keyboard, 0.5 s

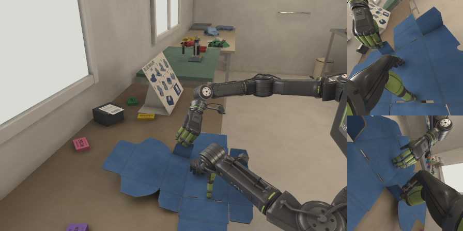R 47 560 873, -46 89 -1, 2 0 -100, 0, tips 15 34 124, 21 49 125, 4 47 124, -13 47 122, -28 49 109. L 113 620 708, -2 100 3, 12 3 -99, 96, tips 14 12 122, 21 -106 124, 4 -106 125, -13 -107 121, -28 -103 103. Base. Camera 1435, 0 44 90, 100 0 0

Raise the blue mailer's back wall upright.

R> d42 s8 e1 j4 thumb 0 5 -2 index 0 -2 -1 middle 0 -2 -1 L> f1 x8 thumb 1 1 0
